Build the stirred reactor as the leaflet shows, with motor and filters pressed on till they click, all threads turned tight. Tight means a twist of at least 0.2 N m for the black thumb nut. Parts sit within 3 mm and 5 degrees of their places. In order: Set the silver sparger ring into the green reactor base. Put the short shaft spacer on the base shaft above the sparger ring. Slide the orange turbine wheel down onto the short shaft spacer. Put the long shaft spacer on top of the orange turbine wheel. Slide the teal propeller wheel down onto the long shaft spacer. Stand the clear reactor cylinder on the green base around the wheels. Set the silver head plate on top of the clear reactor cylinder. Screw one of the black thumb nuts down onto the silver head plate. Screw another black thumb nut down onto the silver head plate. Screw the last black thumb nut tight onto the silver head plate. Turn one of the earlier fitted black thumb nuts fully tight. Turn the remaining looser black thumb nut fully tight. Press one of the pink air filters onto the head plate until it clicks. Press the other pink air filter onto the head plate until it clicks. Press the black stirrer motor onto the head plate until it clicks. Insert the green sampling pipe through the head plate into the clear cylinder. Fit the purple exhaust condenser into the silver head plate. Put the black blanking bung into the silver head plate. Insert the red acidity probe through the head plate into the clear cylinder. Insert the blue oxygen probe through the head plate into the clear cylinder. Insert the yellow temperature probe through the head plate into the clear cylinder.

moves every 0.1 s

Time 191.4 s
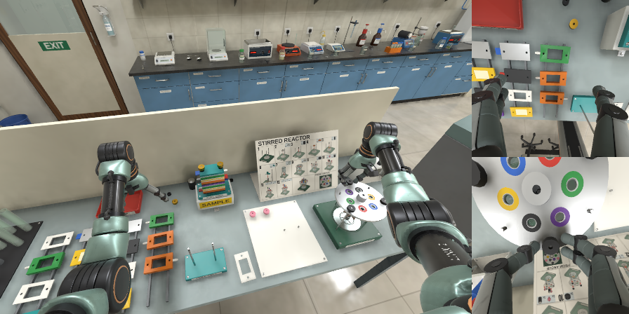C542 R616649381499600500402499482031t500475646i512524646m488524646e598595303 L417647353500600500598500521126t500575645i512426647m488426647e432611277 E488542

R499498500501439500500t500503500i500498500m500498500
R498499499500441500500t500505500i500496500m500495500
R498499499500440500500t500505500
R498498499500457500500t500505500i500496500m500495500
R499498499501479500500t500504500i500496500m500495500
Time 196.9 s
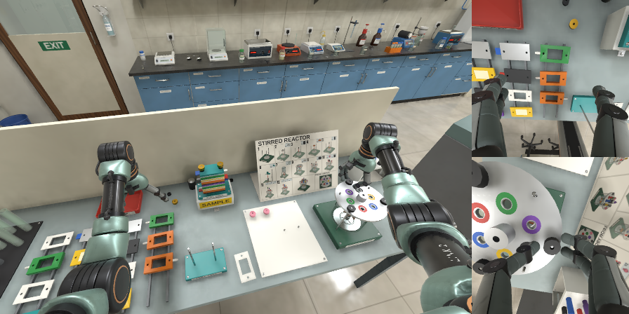C542 R616650380500600500442500582031t500475645i512524646m488524646e598596302 L417647353500600500598500521126t500575645i512426647m488426647e432611277 E488542

R500499499500439500500
R500498499501440500500
R500498499501441500500
R500498499500440500500
R499499500500440500500
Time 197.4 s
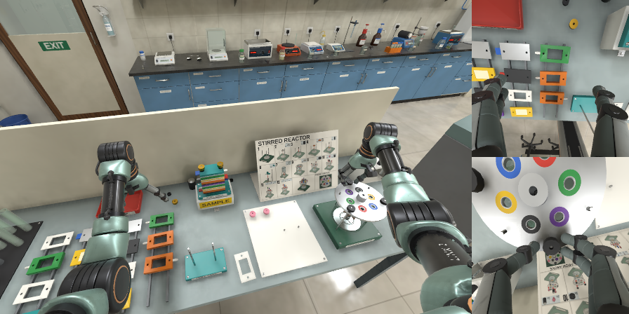C542 R617650380499600500400499490031t500475645i512524646m488524646e598595303 L417647353500600501598500521126t500575645i512426647m488426647e432611277 E488542

R498499500500440500500
R498498500501439500500t500504500i500495500m500496500
R498498499501440500500
R498498498501451500500
R499498498500472500500t500504500i500495500m500496500
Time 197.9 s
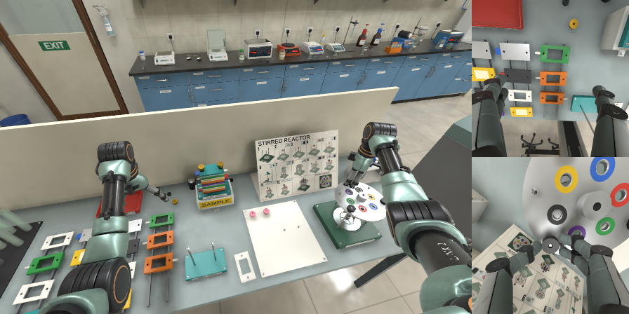C542 R616650381499600500452500412024t500479645i512519646m488520646e597595303 L417647353500600500598500521126t500575645i512426647m488426647e432611277 E488542

Ri500496500
Rt500499500m500496500
R498499498t500502500m500499500
Rt500506498i500496498m500497499
hold
Rt500507498i500495499m500496499
